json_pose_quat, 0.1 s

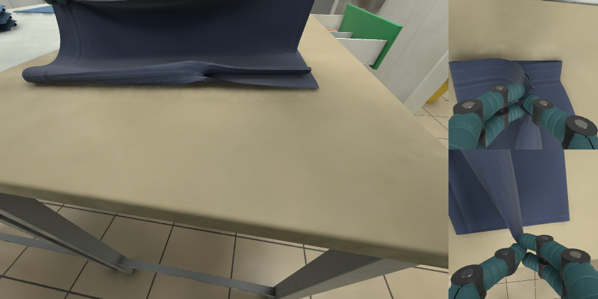R 593 -142 366, 11 -2 -99, 98 -15 11, 0, tips 0 -6 146, 12 4 147, -12 5 147. L 577 288 302, 8 -1 -100, 98 -16 8, 0, tips 0 7 146, 12 -6 148, -12 -5 148. Base. Head 0 46. Camera 180 0 327, 70 0 -72, 0 -100 0
{"right": {"position": [0.593, -0.142, 0.366], "rotation": [0.042, 0.758, 0.650, 0.036], "gripper": 0.000, "thumb": [0.000, -0.006, 0.146], "index": [0.012, 0.004, 0.147], "middle": [-0.012, 0.005, 0.147]}, "left": {"position": [0.577, 0.288, 0.302], "rotation": [0.029, 0.760, 0.649, 0.026], "gripper": 0.000, "thumb": [0.000, 0.007, 0.146], "index": [0.012, -0.006, 0.148], "middle": [-0.012, -0.005, 0.148]}, "base": [0.000, 0.000, 0.000], "head": [0.001, 0.799]}

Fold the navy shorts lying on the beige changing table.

{"right": {"position": [0.593, -0.142, 0.367], "rotation": [0.043, 0.758, 0.650, 0.037], "thumb": [0.000, 0.021, 0.131], "index": [0.012, -0.017, 0.136], "middle": [-0.012, -0.014, 0.136]}, "left": {"position": [0.577, 0.288, 0.303], "rotation": [0.029, 0.760, 0.649, 0.025], "thumb": [0.000, -0.020, 0.130], "index": [0.012, 0.015, 0.136], "middle": [-0.012, 0.016, 0.136]}}
